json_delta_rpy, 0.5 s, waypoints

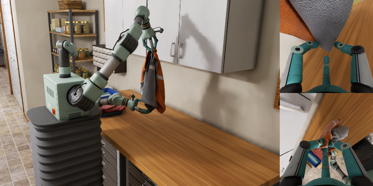R 567 -93 570, 42 7 -91, -90 -8 -42, 6, tips 0 -12 146, 2 7 143, -13 3 145. L 589 -17 143, 63 -74 -21, -76 -65 0, 49, tips 0 33 147, 28 -16 147, -28 -16 147. Base. Camera -417 -1452 765, 53 80 -28, 84 -55 1

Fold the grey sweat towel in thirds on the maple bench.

{"right": {"position": {"x": 0.0, "y": -0.5, "z": 0.4}, "rotation": {"roll": 0.1, "pitch": -0.1, "yaw": -0.1}, "grip": 0.07, "thumb": {"thumb_x": 0.0, "thumb_y": 19.8, "thumb_z": -11.6}, "index": {"index_x": -17.3, "index_y": -16.4, "index_z": -15.9}, "middle": {"middle_x": 23.8, "middle_y": -9.1, "middle_z": -15.9}}, "left": {"position": {"x": -0.1, "y": -0.1, "z": -0.1}, "thumb": {"thumb_x": 0.0, "thumb_y": 0.2, "thumb_z": 0.1}, "index": {"index_x": 0.3, "index_y": -0.3, "index_z": 0.1}, "middle": {"middle_x": -0.3, "middle_y": -0.3, "middle_z": 0.1}}, "base": {"forward": 0.0, "left": 0.1, "turn_left": 0.0}}
